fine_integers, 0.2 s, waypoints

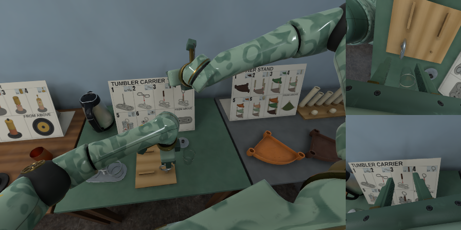R 548 -225 1142, 83 -4 -55, -5 -100 0, 40. L 350 -108 920, 1 -1 -100, 96 -26 1, 50. Base. Camera 110 -30 1464, 61 -25 -75, -38 -92 0
54815,-22524,114233,27455,-684,14693,4009,35003,-10802,91992,24849,18944,14,5045,0,0,0

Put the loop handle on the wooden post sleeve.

54836,-22511,114207,27456,-686,14694,4009,35035,-10596,91258,24887,18844,18,5045,16,-65,-3
